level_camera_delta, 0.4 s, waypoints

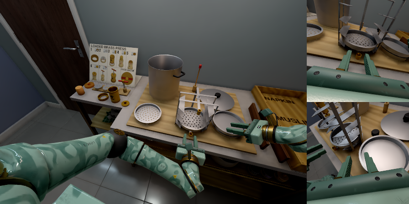R 372 484 345, -53 58 62, 76 0 65, 36. L 177 529 316, 26 23 94, 96 0 -26, 36. Base. Camera 1411, 0 68 73, 100 0 0

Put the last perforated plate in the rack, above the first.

R499500500500500500500 L374482585472542516500 B500500500
